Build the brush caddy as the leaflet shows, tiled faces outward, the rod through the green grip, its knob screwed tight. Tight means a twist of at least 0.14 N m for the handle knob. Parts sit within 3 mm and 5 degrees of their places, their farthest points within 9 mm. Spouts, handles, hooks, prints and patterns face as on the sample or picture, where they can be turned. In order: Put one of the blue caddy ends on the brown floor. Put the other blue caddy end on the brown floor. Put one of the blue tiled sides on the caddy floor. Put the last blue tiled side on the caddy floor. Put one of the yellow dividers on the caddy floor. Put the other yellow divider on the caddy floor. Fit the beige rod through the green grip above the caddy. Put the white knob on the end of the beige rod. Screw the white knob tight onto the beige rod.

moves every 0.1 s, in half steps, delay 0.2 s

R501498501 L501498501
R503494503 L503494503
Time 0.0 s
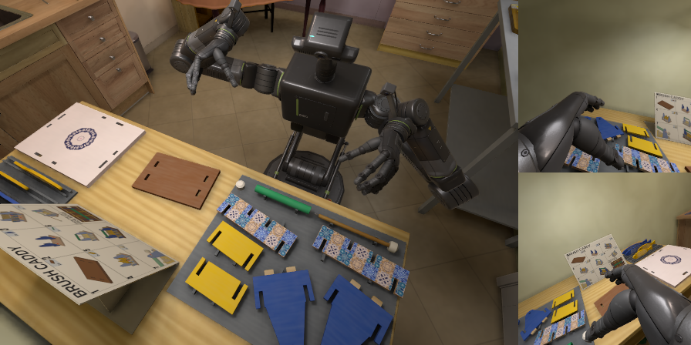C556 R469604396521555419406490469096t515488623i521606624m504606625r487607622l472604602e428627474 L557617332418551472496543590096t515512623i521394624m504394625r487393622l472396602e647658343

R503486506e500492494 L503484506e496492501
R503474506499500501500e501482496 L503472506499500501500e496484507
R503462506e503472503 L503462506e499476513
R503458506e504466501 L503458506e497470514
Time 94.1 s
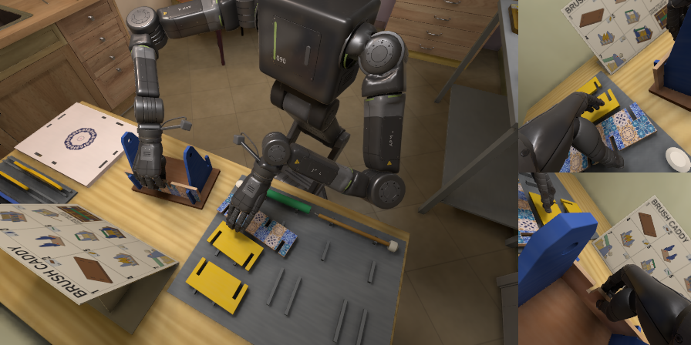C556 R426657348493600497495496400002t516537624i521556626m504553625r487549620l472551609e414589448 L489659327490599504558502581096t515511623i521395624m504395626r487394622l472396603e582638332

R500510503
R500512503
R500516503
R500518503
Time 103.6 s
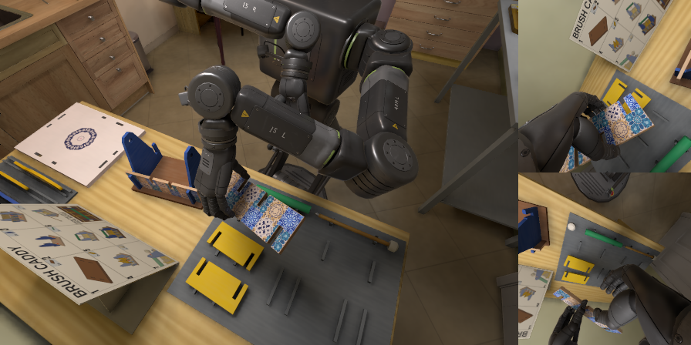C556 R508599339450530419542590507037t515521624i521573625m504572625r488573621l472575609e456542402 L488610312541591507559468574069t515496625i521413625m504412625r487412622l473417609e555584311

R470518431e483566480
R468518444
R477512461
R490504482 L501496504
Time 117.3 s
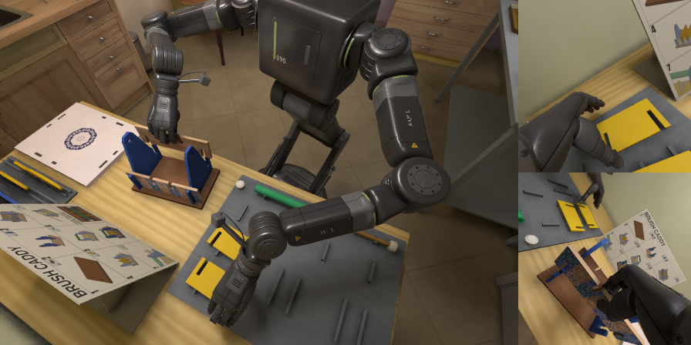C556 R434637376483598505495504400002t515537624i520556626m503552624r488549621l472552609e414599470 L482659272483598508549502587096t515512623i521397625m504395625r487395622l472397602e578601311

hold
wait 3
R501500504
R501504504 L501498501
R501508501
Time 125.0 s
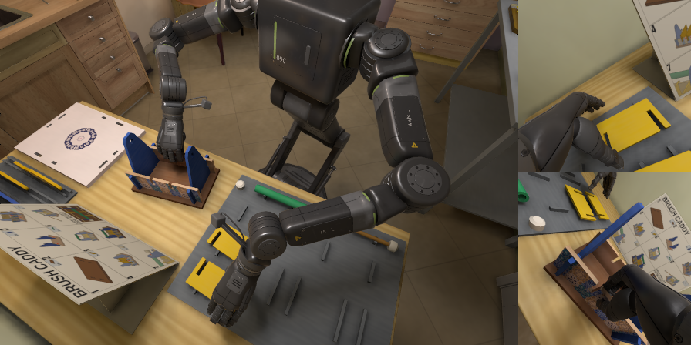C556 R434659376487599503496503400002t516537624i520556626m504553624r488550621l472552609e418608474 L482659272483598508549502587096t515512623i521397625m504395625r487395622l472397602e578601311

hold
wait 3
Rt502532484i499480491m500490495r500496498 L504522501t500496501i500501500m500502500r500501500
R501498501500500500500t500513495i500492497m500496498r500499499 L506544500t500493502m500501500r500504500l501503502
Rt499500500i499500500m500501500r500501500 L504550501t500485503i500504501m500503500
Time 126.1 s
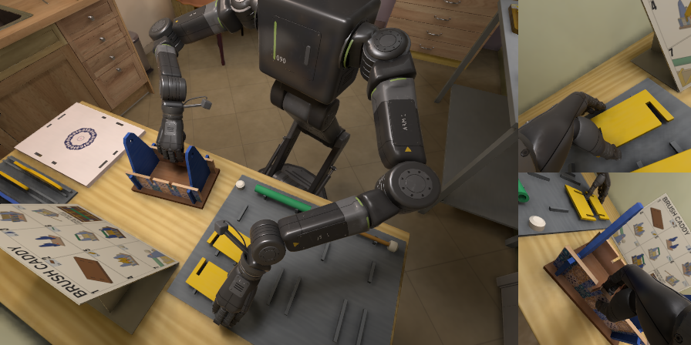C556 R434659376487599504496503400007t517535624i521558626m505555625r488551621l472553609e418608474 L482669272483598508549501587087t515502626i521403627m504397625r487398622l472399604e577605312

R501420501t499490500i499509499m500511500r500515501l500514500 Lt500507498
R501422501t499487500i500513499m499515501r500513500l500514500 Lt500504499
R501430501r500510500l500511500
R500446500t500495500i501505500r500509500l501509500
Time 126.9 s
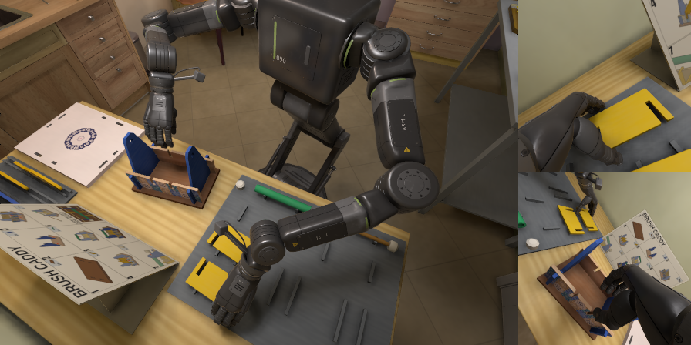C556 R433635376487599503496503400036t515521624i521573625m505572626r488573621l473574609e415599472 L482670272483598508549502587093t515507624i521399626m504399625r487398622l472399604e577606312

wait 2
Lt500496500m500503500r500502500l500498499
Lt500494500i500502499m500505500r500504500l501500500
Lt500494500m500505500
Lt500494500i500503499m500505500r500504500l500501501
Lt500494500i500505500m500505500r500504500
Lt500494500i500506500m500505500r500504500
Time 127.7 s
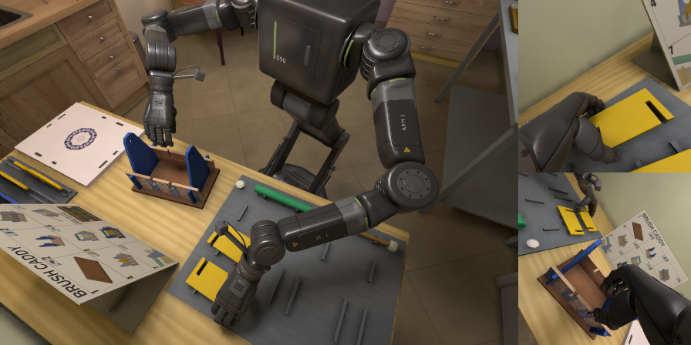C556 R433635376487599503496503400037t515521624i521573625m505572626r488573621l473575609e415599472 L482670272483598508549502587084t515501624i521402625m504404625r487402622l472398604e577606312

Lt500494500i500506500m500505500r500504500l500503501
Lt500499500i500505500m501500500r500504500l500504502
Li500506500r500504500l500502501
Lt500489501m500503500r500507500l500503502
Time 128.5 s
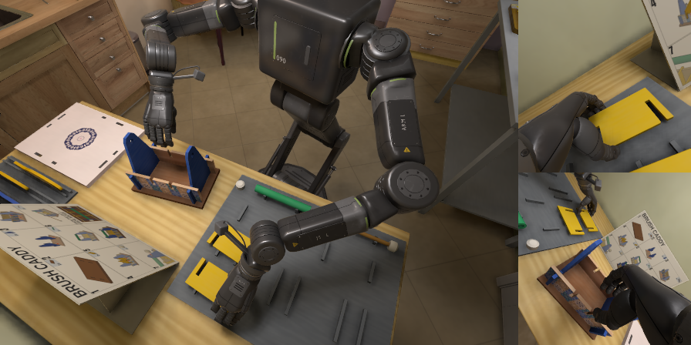C556 R434635376487599503496503400037t515521624i521573625m505572626r488573621l473575609e415599472 L482670272483598508549502587070t516495625i521410625m504410625r487410622l472405607e577606312

Li500526498m500514498
Lt502454488
Lt501454488
L501494501
L501472501
L500446503499500501500
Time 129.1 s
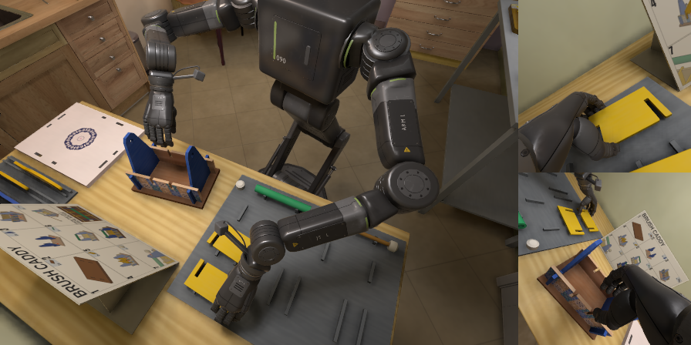C556 R433635376487599503496503400037t515521624i521573625m505572626r488573621l473575609e415599472 L482670272483598508549502587069t516493625i521409625m504409625r487409622l473412609e577606312

L499422513492502506500
L500414525483506511500e532472493
L497424534476508516500
L496446541472508517500
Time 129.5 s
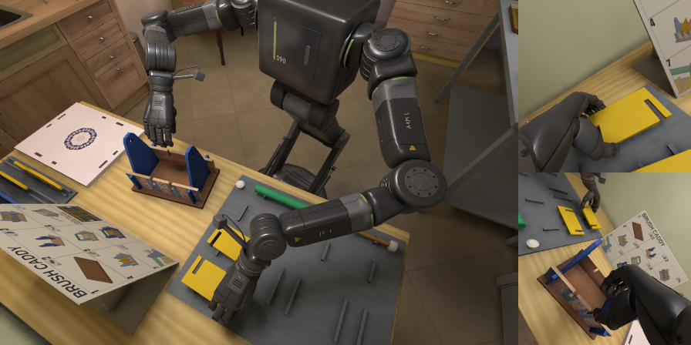C556 R433635376487599503496503400037t515521624i521573625m505572626r488573621l473575609e415599472 L482660273482598505549504587069t516493625i521409625m504409625r487409622l473412609e579603311

L495460542470510519500
L495464542472510520500
L495466542470510521500
R503496500499502499500 L495466542470510521500t500454488
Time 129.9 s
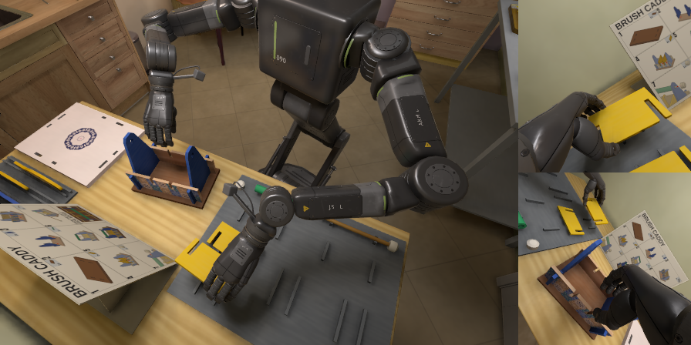C556 R434635376487599503496503400037t515521624i521573625m505572626r488573621l473575609e415599472 L481647280470594487553528580069t516493625i521409625m504409625r487409622l473412609e587601311

R507484493494504494500 L495466542470510521500
R513470484491508489500 L493466541469508520500e514520508
R517456477487512485500 L495468540470508519500
R521448470483516480500 L493466541470510519500
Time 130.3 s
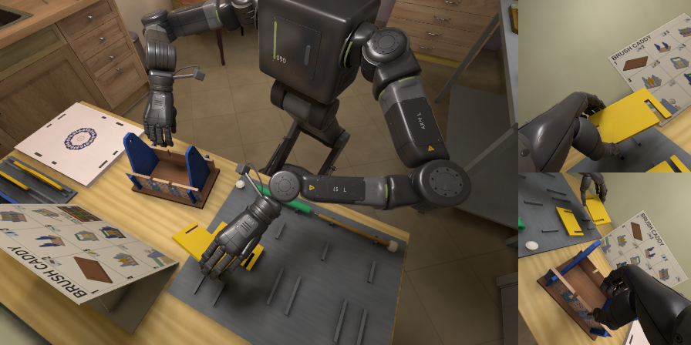C556 R434634375489599502494501400037t515521624i521573625m505572626r488573621l473575609e415599471 L479640289454584471552552567069t515493625i521409625m504409625r487408622l473412609e592606314

R522442466481518479500e497492480 L496468541470510521500
R524442467480518478500 L496468541470510521500
R525440466480518478500 L496466541469510520500
R525442466481518476500 L493466541469510520500
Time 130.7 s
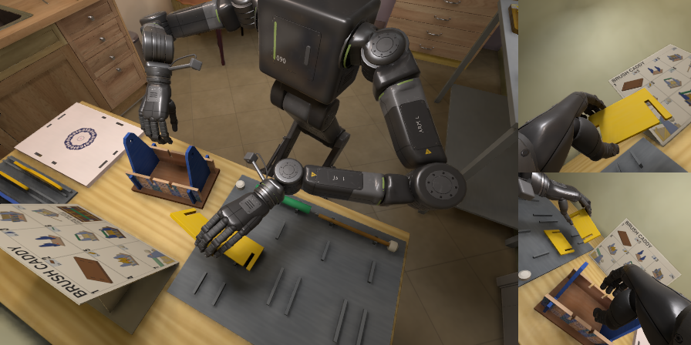C556 R438624368502600491483492402037t515521624i521573625m505572626r488573621l473575609e414598468 L477633297441569457547572550069t515493625i521410625m504409625r487408622l473412609e594611316

R524440467481520476500 L493468541470510521500
R524442467480520478500 L493468541470510521500
R524444467481518479500 L493468538469510520500e493516507
R527444467481518479500 L493468538469508520500e490512504
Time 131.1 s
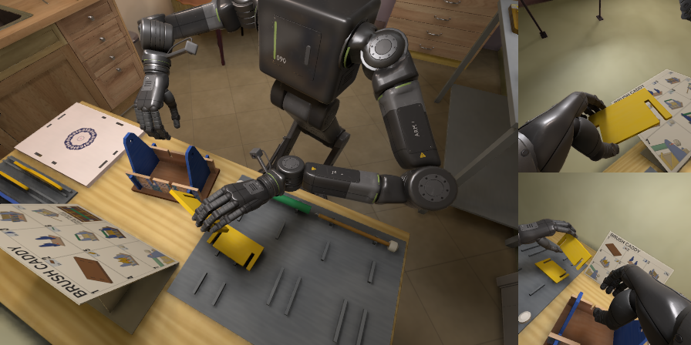C556 R444611360517595476467483407037t515521624i521573625m505572626r488573621l473575609e414598462 L475625305429548449538588529069t515493625i521410625m504409625r487408622l473412609e595617319

R525442466480518478500 L493468538470508521500
R525442466480518478500 L493470538472510520500
R525444466480518478500 L495470540469510520500
R529452464481518479500 L493468538469510520500
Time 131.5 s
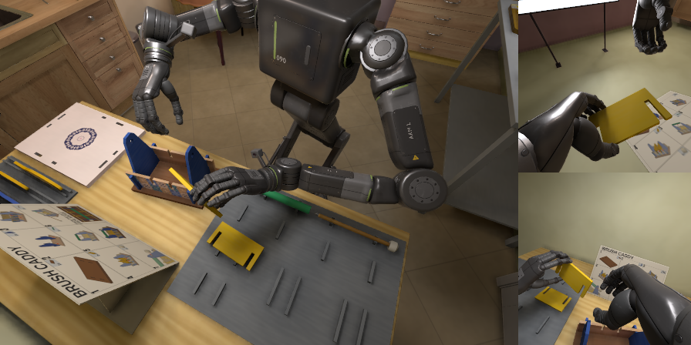C556 R450599352528587460452477416037t515521624i521573625m505572626r488573621l473575609e415599455 L472618313420525446526596506069t515493625i521410625m504409625r487408622l473412609e593621321

R532478459486514483500 L493470538473510519500
R532504453489510489500 L495474531476508516500
R528522460493506493500e515520465 L495478525479506513500
R520524474 L497484517486504509500
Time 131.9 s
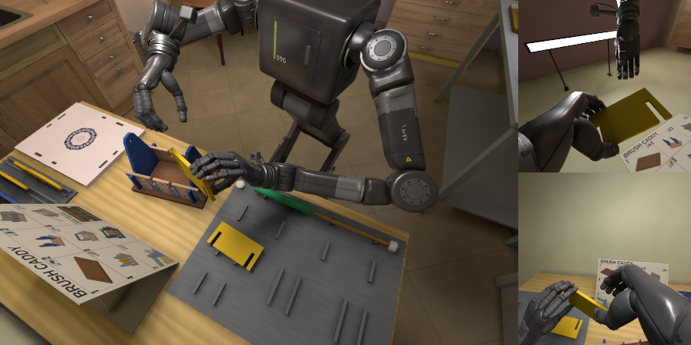C556 R456589343535576446438475426037t515521624i521573625m505572626r488573621l473575609e417600444 L471611321414502449512598484069t515493625i521410625m504409625r487408622l473412609e590623321

R508514489 L499490513493504504500
hold
hold
hold
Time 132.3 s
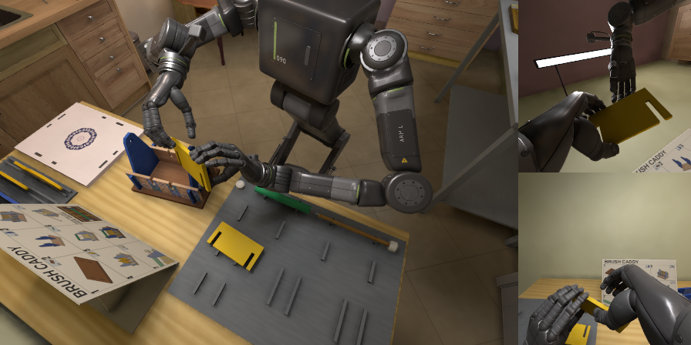C556 R460594336536574442435475428037t515521624i521573625m505572626r488573621l473575609e419604439 L470608325412491453505596473069t515493625i521410625m504409625r487408622l473412609e588623321

hold
hold
R510510493499500501500t500504500i500496500m499495499r500495500l500496500 L501498501
R518520484497500503500m499495499 Lt503454488i499526498m501515499
R521526479497498503500i500496500m500495500r500495500l500496500
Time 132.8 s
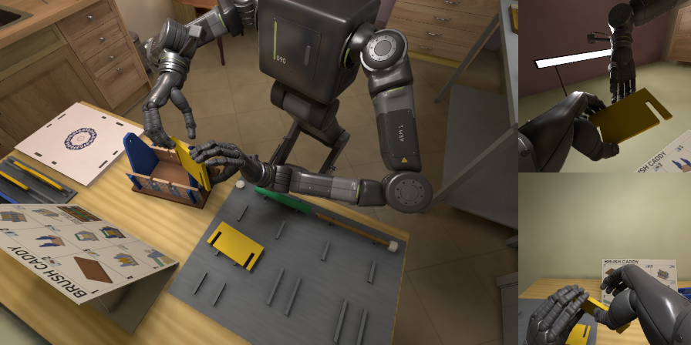C556 R460594336535574442435475428036t515521624i521572625m504572625r488573621l473575609e419604439 L469608325412491453505596473069t515493625i521410625m504409625r487408622l473412609e588623321

R520526477t500503500i500496500m500496500r500495500l500495500
R514524480i500496500m500496500r500495500
R510518487t500503500i500496500m500495500r500495500l500495500
R506508494t499503500i500495500m500496500r500495500l500495500
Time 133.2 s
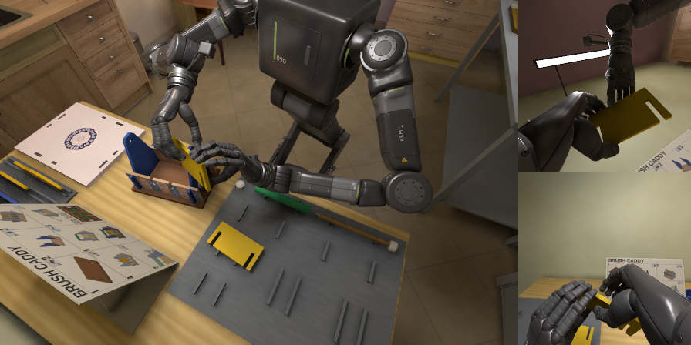C556 R464600331535573442436473428026t515525624i521567625m504566625r488566621l473569609e422608436 L470608325412491453505596473069t515493625i521409625m505409625r487408622l473412609e588623321

Rt499503500i500495500m500496500r500495500l500494500
Rt500503500i500495500m500495500r500495500l500494500
Rt500504500i500495500r500495500l500494500
Rt500504500i500495500m500495500r500495500l500494500
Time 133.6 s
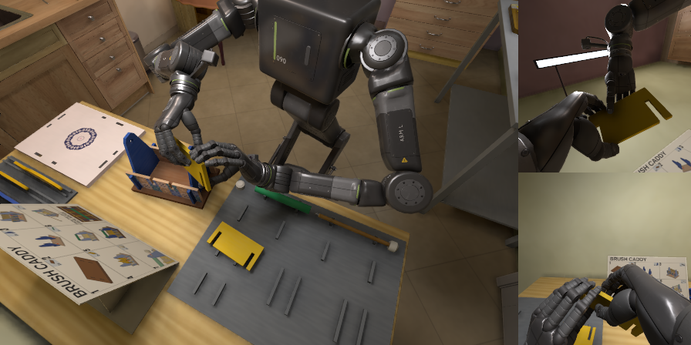C556 R465602329535573442436473428017t515529624i521561625m504560625r488559621l472562610e423609434 L470608325412491453505596473069t515493625i521409625m505409625r487408622l473412609e588623321

Rt500504500i500495500m500495500r500495500l500494500
Rt500504500i500500499m500495500r500495500
Rt500504500i500501499m500495500r500497500
Rt501506498i499494498m500498499r500497500l500497500
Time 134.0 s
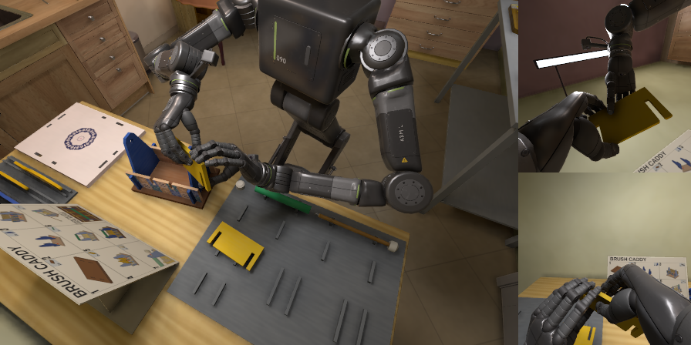C556 R465602329535573442436473428008t515533624i521557626m504554625r488553622l472554610e423609434 L470608325412491453505596473069t515493625i521409625m505409625r487408622l473412609e588623321

Rt502522491i499485495m501494496
Rt505536482i498478491m501490494r500498500
Rt505539478i498476489m501488493r501494497
Rt503533484i497479491m501489495
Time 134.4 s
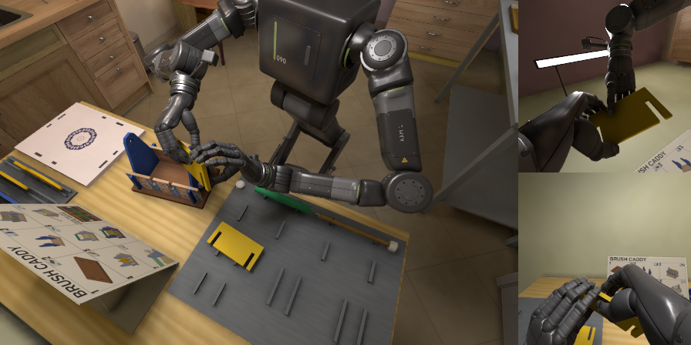C556 R465602329535573442436473428004t516536624i521556625m504553625r487550622l472551610e423609434 L470608325412491453504596473069t515493625i521409625m505409625r487408622l473412609e588623321

Rt502531485
Rt502527487i498482492m500491495r501496498 Lt502465494i499520499m500511499r500506500
Rt502528487 Lt500488500i500507501m500504500r500502500
Rt502530486i497481492m500491495 L499498501t500501500i500499500m500499500r500499500
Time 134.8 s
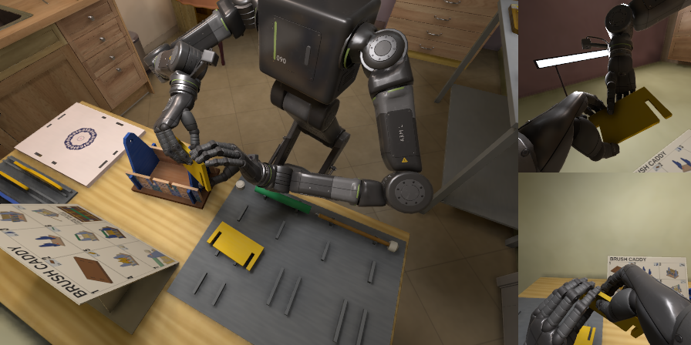C556 R465602329535573442436473428003t516536624i521556626m505553625r488549621l472551610e423609434 L470608325412491453504596473069t515493625i521409625m505409625r487408622l473412609e588623321

Rt502534482i494479490m501491495 L497498500r500498500l500498500
Rt502538479i493477489m501490495r501495498 Lt500501500i500498500m500498500r500498500l501499500
Rt502537480 L499498501500498500500t500501500i500498500m500497500r500497500l500498500
Rt501529486i499480491m501492496r500497499 Lt500505499i500495500m500494500r500494500l500497499
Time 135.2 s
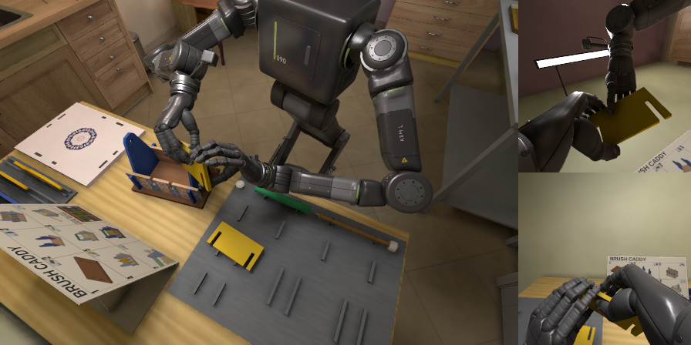C556 R465602329535573442436473428003t517536624i522556626m504552625r488549621l472551610e423609434 L470608325412491453504596473073t516496624i520408625m504407625r487407622l473411609e588623321

Rt500526488 Lt500512499i500491500m500490500r500491500l499492497
Lt500514499m500489500r500489500l499489495
Lt500511499i501493499r500493500l499489495
Lr500496500l499492496
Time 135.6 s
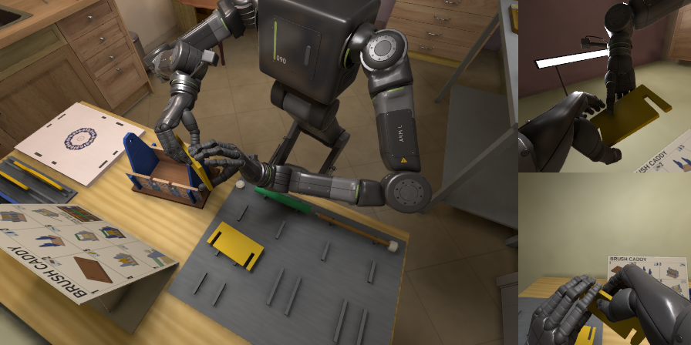C556 R465602329535573442436473428002t517537623i517557626m503552625r488547621l472551610e423609434 L469608325413490452504596473091t516504624i520399625m504399626r487399622l473407608e587623321

Lt500501500
hold
Rt499526488i503478490 Li500499500m500501500r501501500
hold
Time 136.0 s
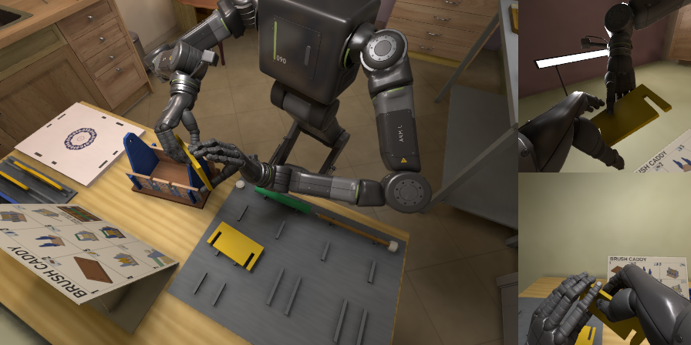C556 R465602329535573442436473428002t517538623i517557626m503552625r488547621l472551610e423609434 L469608325413490452504596473096t515512623i521396625m504394626r487393622l472397603e587623321

Lr500501500
L506498506
Rt498526488i500479491 L527500515
L550504527
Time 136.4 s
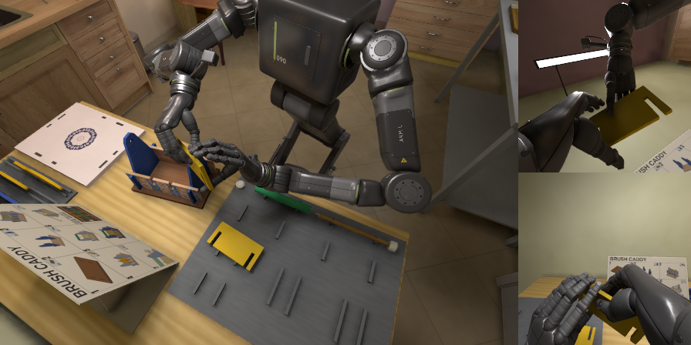C556 R465602329535573442436473428002t517537623i519556626m503552625r488548621l472551610e423609434 L469608325413490452504596473096t515512623i521395625m504394625r488394622l472396603e587623321

L574512533e559486505
Rt498529487i495485493r501495498 L581522529501500499500
Ri495487494m501493496 L558542493508498494500
R499498504500502500500 L528562457517496489500
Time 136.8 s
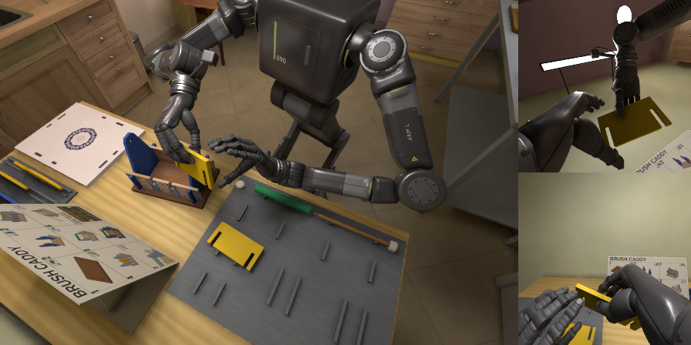C556 R465602329535573442436473428003t516534624i525552625m503552625r487551622l472551610e423609434 L481610330413491452505596473096t515512623i521395624m504394625r487394622l472396603e596622322

R486490511501508499500i499483492 L507558448524494484500
R472482520504516499500 L501546456528492480500
R459476530507526499500 L501534467530490479500
R452474537510532499500t500530486i503480490m502492495 L501524476530490479500
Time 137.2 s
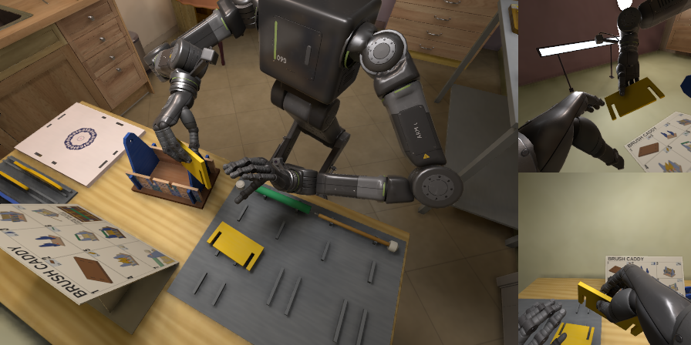C556 R463601331533574441433474430003t515536624i518555625m503552625r487549622l472551610e423609434 L487622322414506449515598487096t515512623i521395624m504394625r487394622l472396603e604620324

R448474541511534497500t501533483i503477489m502491495e487468504 L503518480530490479500
R447478543510534496500t502537480i502475487m501490494r501496498e487468507 L501516482532490479500
R447484540510534496500t502539478m500489494r501494497 L498514482532490479500
R447490540511534497500i498477488 L497512483530492479500e498480487
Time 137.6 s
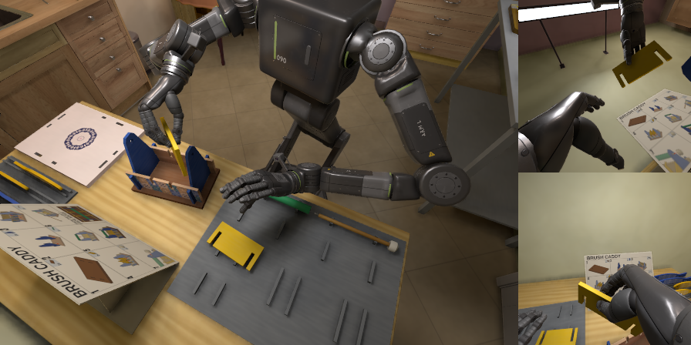C556 R452596338521577440418480446003t514536624i521554625m505552625r487550622l472551610e421604435 L488629316421531447530595510096t515512623i521395624m504394625r487394622l472396603e607619324

R448496539511534497500i499476488 L498510484530492479500
R448502539511534497500 L500512486530490479500
R448508539511536497500 L500512486530490479500
R448512539510536499500 L500512486532492479500
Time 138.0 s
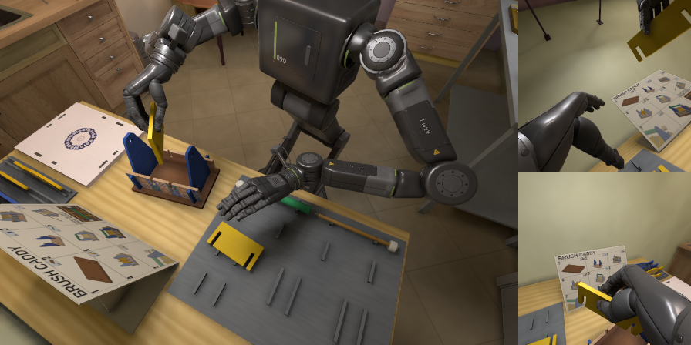C556 R440595346508581442407486467002t515536623i521555625m503552625r487550622l472551610e419600437 L488633312431554452542584534096t515512623i521395624m504394625r487394622l472396603e607615322

R447518540510534499500 L500510486532492479500
R448528539510534496500e490486521 L498510484530490479500
R451546536510532496500t502535482i498477489m501490495e487486530 L498512484530490479500
R456564533508528497500t500529487i499481491m501492496r502495498e493506530 L498512484531490477500
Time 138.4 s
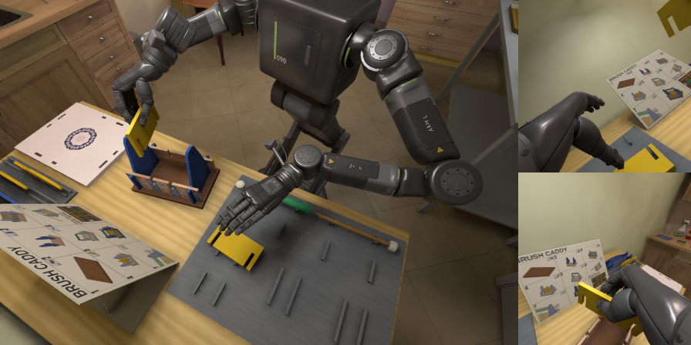C556 R428599354495586448401489491002t515536623i521555626m503552625r487550622l472551610e418599439 L488636309444574463551567554096t515512623i521395624m504394626r487394622l472396603e604611319

R472584523507520499500t499527488i499482491e502532524 L498514484531492477500
R486594511503510500500e506544525 L498514484531492480500
R497594506i502481491e509542523 L500514483531490480500
R501580504i503479491 L500514483530490479500
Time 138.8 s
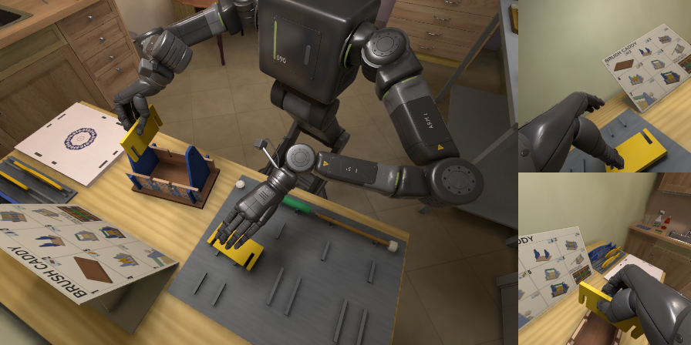C556 R420615360488588455401491509003t514536623i516555625m503552625r488549622l472551610e417601445 L488640305459589478556544570096t515512623i521395624m504394626r487394622l472396603e600607316

R503562503t501531485i503477489r500496498 L500520483530492479500e470480487
R501544501t500527488i501480491m501493497 L498530484531492480500
R501524501i499483492 L500546486527492481500
L500558489521494484500
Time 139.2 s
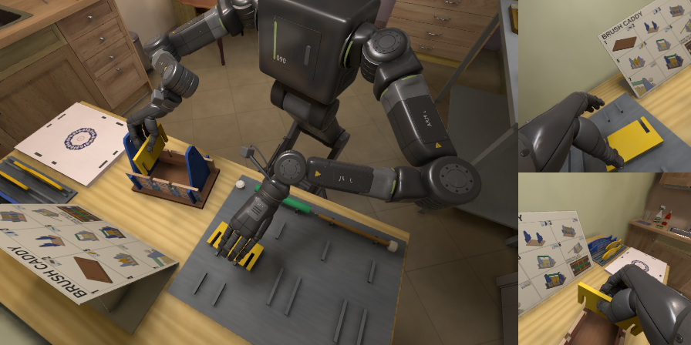C556 R420631360488588455401491509003t514535624i521554625m503552625r487550622l472551610e419609449 L489645302474597497555518581096t515512623i521395624m504394626r487394622l472396603e594603313

L500558494511496491500
L501546499
L503526503500500500500
hold
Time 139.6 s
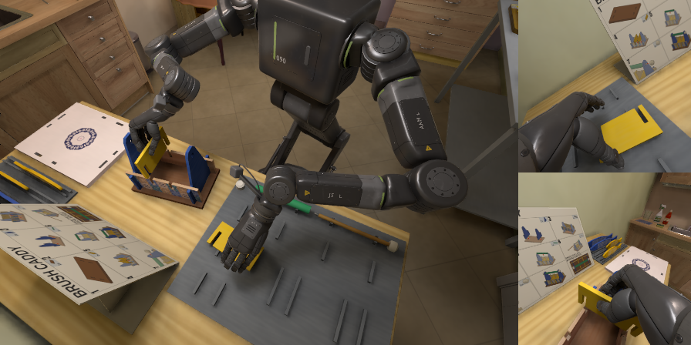C556 R420633360488588455401491509003t514536624i520555625m503552625r487549622l472551610e419610450 L489657300483598509553502585096t515512623i521395624m504394626r487394622l472396603e589605313

hold
hold
R500506500503504503500
R500514500504506504500
R501518501504504504500
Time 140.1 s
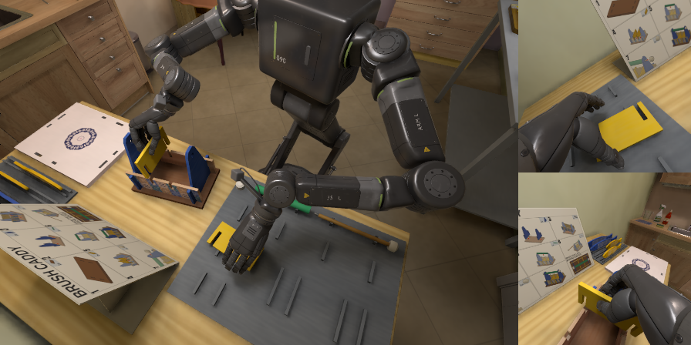C556 R420633360488588455401491509003t514536624i520555625m503552625r487549622l472551610e419610450 L489659300483598509553502585096t515512623i521395624m504394626r487394622l472396603e589606313

R501516501501502501500
R500508503500502500500 L500498503
hold
hold
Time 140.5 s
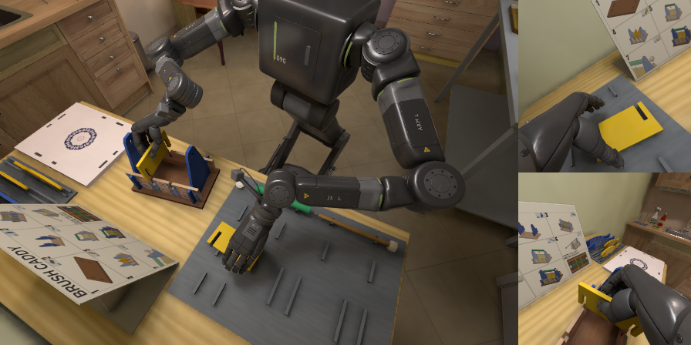C556 R420637360484589457401488512003t514536624i520555625m503552625r487549622l472551610e420612448 L489659300483598509553502585096t515512623i521395624m504394626r487394622l472396603e589606313

hold
R501498501
hold
R503502503
R503506503
R501508501
R501510501
